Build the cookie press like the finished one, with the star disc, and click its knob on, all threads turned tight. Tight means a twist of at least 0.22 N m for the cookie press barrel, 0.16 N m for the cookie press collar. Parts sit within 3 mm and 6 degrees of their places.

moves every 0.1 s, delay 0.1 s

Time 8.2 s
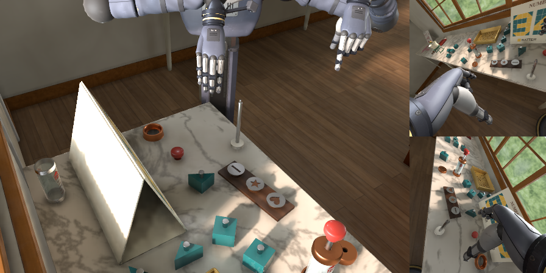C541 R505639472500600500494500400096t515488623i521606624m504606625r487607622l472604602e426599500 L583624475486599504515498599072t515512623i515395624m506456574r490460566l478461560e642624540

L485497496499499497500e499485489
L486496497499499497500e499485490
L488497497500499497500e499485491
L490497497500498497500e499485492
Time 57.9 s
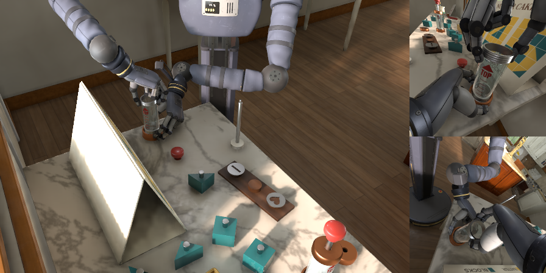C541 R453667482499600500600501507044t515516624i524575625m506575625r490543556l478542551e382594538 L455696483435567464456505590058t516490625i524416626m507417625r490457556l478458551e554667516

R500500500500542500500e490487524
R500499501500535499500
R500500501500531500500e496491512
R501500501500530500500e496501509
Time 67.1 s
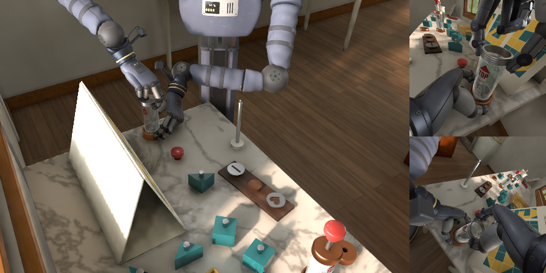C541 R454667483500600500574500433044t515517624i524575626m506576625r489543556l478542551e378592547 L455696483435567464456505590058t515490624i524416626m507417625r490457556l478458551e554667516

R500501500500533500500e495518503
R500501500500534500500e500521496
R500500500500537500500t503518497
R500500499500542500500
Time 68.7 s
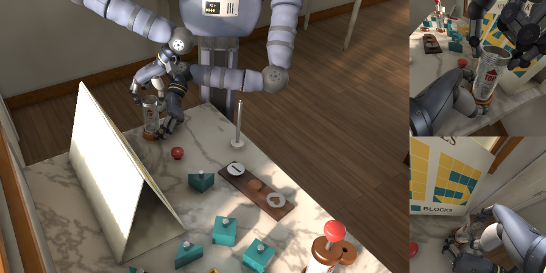C541 R454667482500600499400500505044t515517624i524575626m506576625r489543556l478542551e411590508 L455696483435567464456505590058t516490624i524416626m506417625r490457556l478458551e554667516

hold
Rt501511499i499495499m499495499
R501500500500499500500t500502500i500499500m500499500
R500500500500497500500t500499500i500501500m500501500
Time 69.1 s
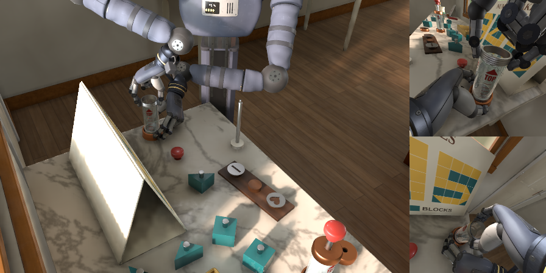C541 R454667483500600500400500504045t515516624i524575626m506576626r489543556l478542551e411590508 L455696483435567464456505590058t516490624i524416626m506417625r490457556l478458551e554667516

R500500500500492500500t500498500i500503500m501503500
R500500500500475500500t500497500i500504500m500504500e494492506
R500500500500457500500t500494500i500507500m500506500r500499501l500499501
R500499501500448500500t500495500m500506500r500499502e476488520
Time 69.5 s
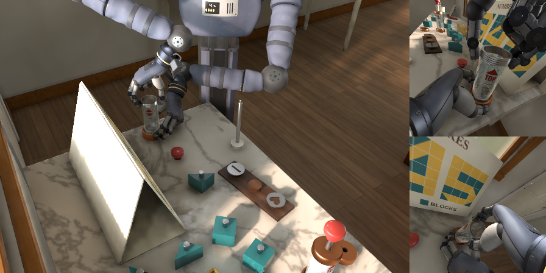C541 R454667482500600500405500469053t515512624i524580626m506580626r489543556l478542551e408587511 L455696483435567464456505590058t516490624i524416626m506417625r490457556l478458551e554667516

R500499501500447500500t500497500m500504500r500498506l501498505
R500500500500447500500r500499504l501499504
R500501500500446500500r500498507l501499506e456514541
R500500501500446500500e451524550
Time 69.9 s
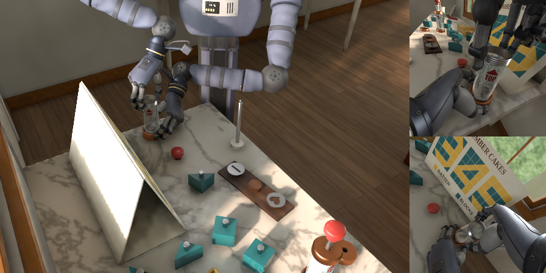C541 R454667482500600500456500410060t515509624i524584626m506584626r490541561l478540556e393587524 L455696483435567464456505590058t516490624i524416626m506417625r490457556l478458551e554667516

R499499501500448500500r500499505l501499504
R499500500499451500500r500500502l500500502
R499500499500454499500
R500500499500459499500e488497526
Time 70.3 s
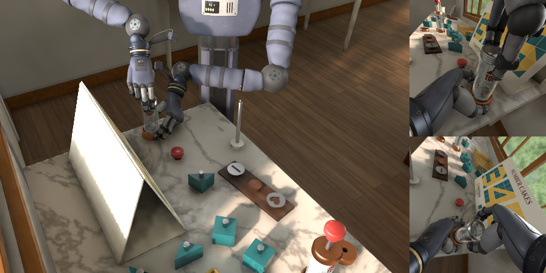C541 R454668483499600500528501404060t515509624i524584626m506584626r490540566l478539559e380593543 L455696483435567464456505590058t516490624i524416626m506417625r490457556l478458551e554667516

R500499499500466499500
R500499499500470500500l501500500
R499500499500471500500
R499500499500471500500e499506500 Lt501470495i498515498m501515497
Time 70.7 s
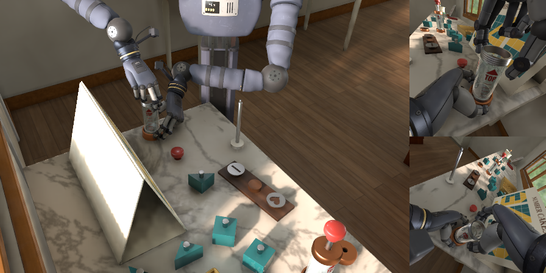C541 R453667483499600500569500427060t515509624i524584626m506584626r490540566l479539559e379590547 L455696483435567464456505589058t516490624i524416626m506417625r490457556l478458551e554667516

R500500499500471500500e497517499
R500500500500471500500e499522495
R500500500500468500500e501523491
R500500501500461500500e505524484
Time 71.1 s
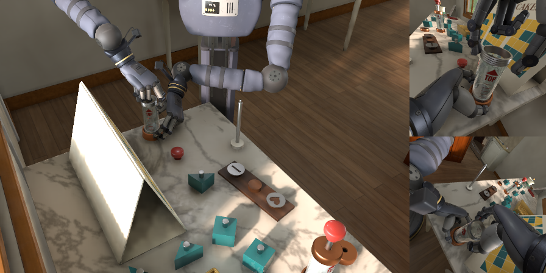C541 R453667482499600500593501463060t515509624i524584626m506584626r490540566l479539559e378598545 L455696483435567464456505589058t515490624i524416625m507417625r490457556l478458551e554667516

R501500501500454500500
R501500500500449500500
R501500500500447500500
R501500500501447500500e527501461
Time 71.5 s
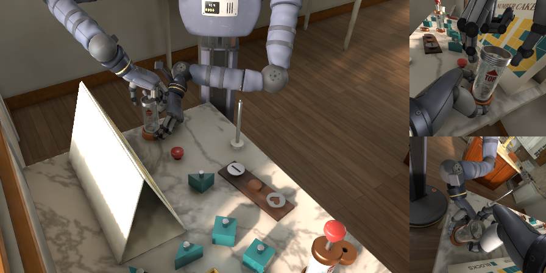C541 R453667482500600499594501534060t515509624i524584626m506584626r490540566l479539559e385604532 L455696483435567464456505589058t515490624i524416625m507417625r490457556l478458551e554667516

R501500500500446500500
R500499500500446500500
R500500500500446501500e533493467
R500500500500446502500
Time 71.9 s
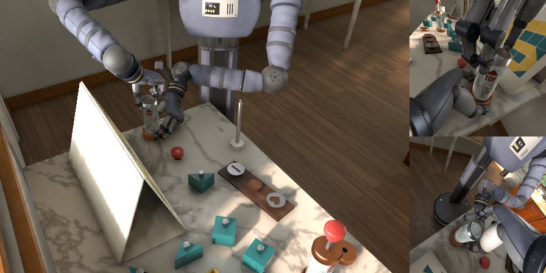C541 R454667483501600500542500591060t515509624i524584626m506584626r490540566l479539559e398603517 L455696483435567464456505589058t515490624i524416625m507417625r490457556l478458551e554667516

R500500500499446501500e530490476
R500501501499447501500
R499499500499447501500e521491486
R499499500500446501500e520481489
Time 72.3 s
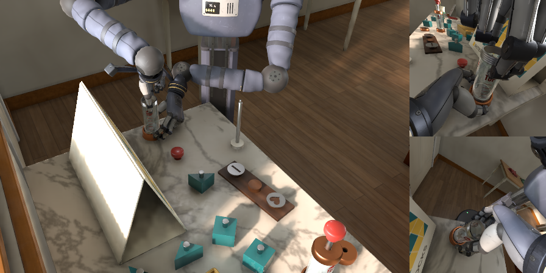C541 R454667483501600500465501594060t515509624i524584626m506584626r490540566l479539559e408600508 L455696483435567464456505589058t515490624i524416625m507417625r490457556l478458551e554667516

R500500500500450501500
R501500500500469501500
R500500500500489500500
hold
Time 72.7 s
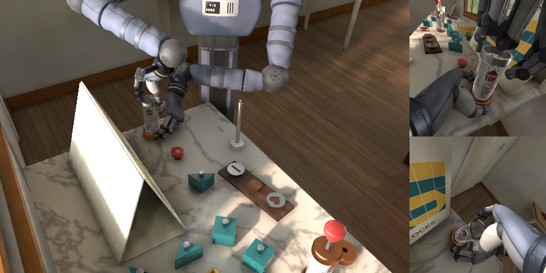C541 R454667483500600500425500566060t515509624i524584626m506584626r490540566l479539559e412596506 L455696483435567464456505589058t515490624i524416625m507417625r490457556l478458551e554667516

R500500500500500500500
Rt500504500i500497500m500495500e503495499
Rt500505500i500496500
Ri500495500m500495500
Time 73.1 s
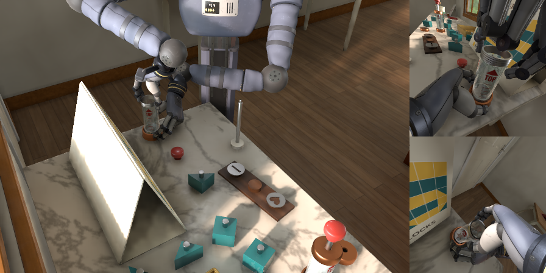C541 R454667482500600500425500566054t515512625i524582626m506581626r490540566l479539559e413594506 L455696483435567464456505589058t515490624i524416625m507417625r490457556l478458551e554667516

Rt500504500i500495500m500494500
Rt500504500i500495500m500494500
Rt500504500i500494500m500494500
Rt500499500i500499500m500499500
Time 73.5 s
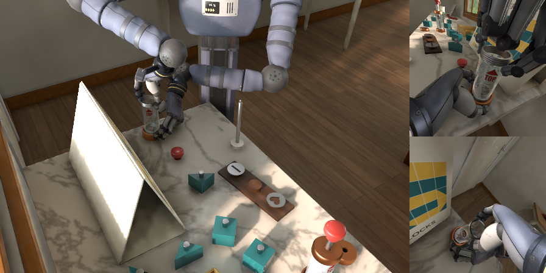C541 R454667483500600500425500566047t515515625i524577626m506576626r490540566l479539559e413594506 L455696483435567464456505589058t515490624i524416625m507417625r490457556l478458551e554667516

R500500500t500510499i499495499m500495498r500500499l500500499
Rt501522496i499490498m500490497r500500497l500500497
Rt502530493i498486497m499486495
R500500500500504500500r500500497
R500500500500522500500t503529492i498484497m499484495r500500497l501501498
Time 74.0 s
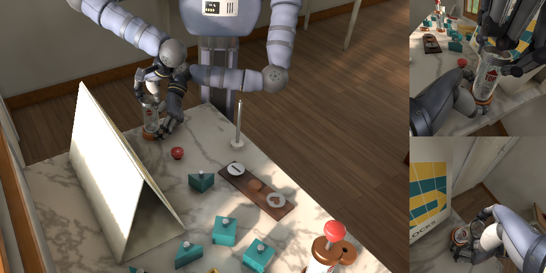C541 R453667483500600500426500567043t515517624i524576625m506575625r490540563l479539557e413595506 L455696483435567464456505590058t515490624i524416625m507417625r490457556l478458551e554667516

R500500500500542500500l501501498
R500500500500552500500r500500497l501501498e486507508
R500500500500553500500r500501497l500500498
R500500500500553500500e477504516
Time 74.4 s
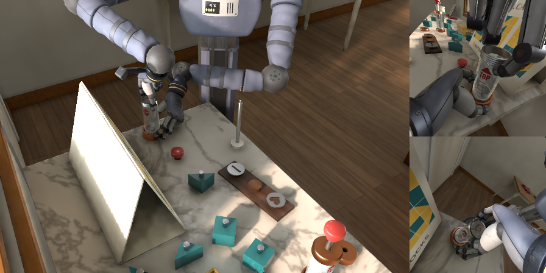C541 R454668482499600500477500597043t515518624i523576625m505575625r490540560l479540554e407598509 L455696483435567464456505590058t515490624i524416625m507417625r490457556l478458551e554667516

R500500501499554499500r500501497l500500498
R500500501499554499500e469504525
R500500501500553500500
R500500500500553500500r500501499l500501499e469501532
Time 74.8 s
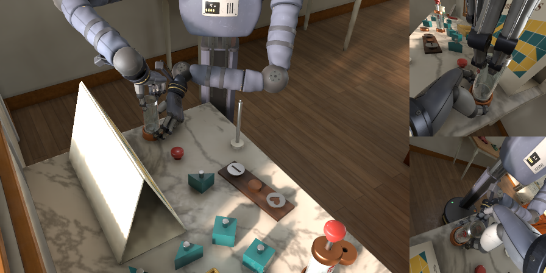C541 R454668482500600500554501584043t515517624i523576626m505575625r490541557l478540552e395600519 L455696483435567464456505590058t515490624i524416625m507417625r490457556l478458551e554667516

R500500500499553500500
R500500501499553499500e471498539
R500500501500553499500r500501499l500501499
R500500500500549500500e480494535 Lt503469495m499515497
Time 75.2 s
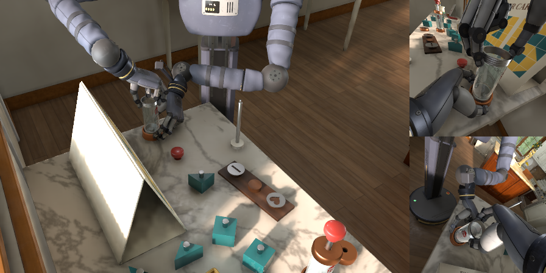C541 R453668482500600500598500522043t515517624i523575625m505575625r490542556l478541552e383599535 L455696483435567464456505590058t515490624i524416625m507417625r490457556l478458551e554667516

R500500500499545500500
R500500500499541500500
R500500500500536500500e494490516
R501500500500533500500
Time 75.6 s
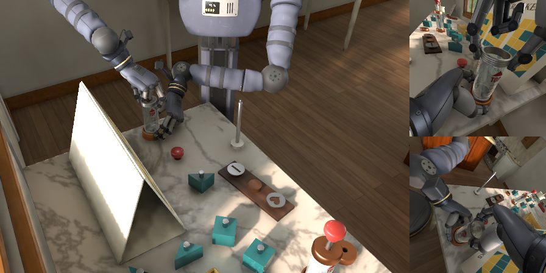C541 R453668483500600500591500459043t515517624i523575625m505575625r490542556l478542551e378596546 L455696483435567464456505590058t516490624i524416625m506417625r490457556l478458551e554667516

R501500500500532500500e496502509
R501500501500532500500e496516507
R500500500500533500500e497520503
R499500499500535500500
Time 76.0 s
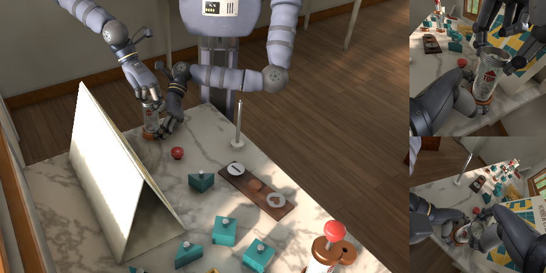C541 R454668483500600500562500422043t515517624i523575625m505575625r490542556l478542551e377600549 L455695483435567464456505590058t516490624i524417625m506418625r490457556l478458551e554667516

R500500499500539500500
R501500499500542500500
R501500500500546500500
R500500500500551501500t501529493m501485496r499501500
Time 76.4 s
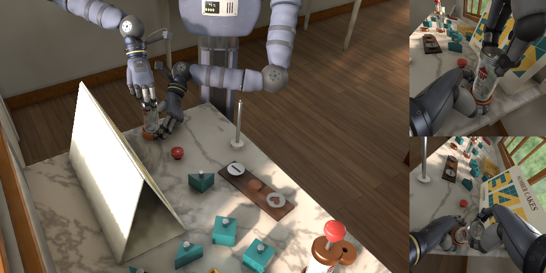C541 R453668483500600500509500400043t515517624i523575626m505575625r490542556l478542551e380602540 L455695483435567464456505590058t516491625i524417625m506418625r490457556l478458551e554667516

R500500499500551501500
R501500499500546501500e533502455
R501500500500540501500
R500500500501535501500
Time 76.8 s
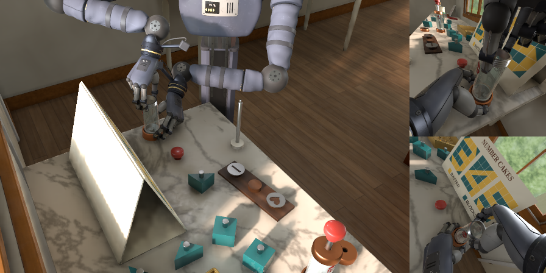C541 R454668482500600499443500418043t513517624i524575626m507575625r490543556l478542551e392604522 L455696483435567464456505590058t516491625i524417625m506418625r490457556l478458551e554668516

R500500500501531500500t505530493e525493476 Lt501469494
R500500501500526500500e521483481
R501500501500519501500e516483486
hold
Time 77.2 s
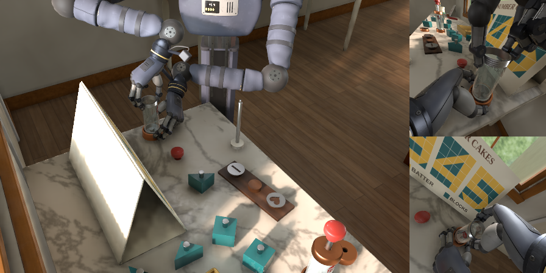C541 R453668483500600499414500449043t513517624i524575626m507575625r489543556l478542551e401600514 L455695483435567464456505590058t515490624i524416625m506417625r490457556l478458551e554667516

R500500500
hold
Rt506530492
R500500500500507500500e504495497
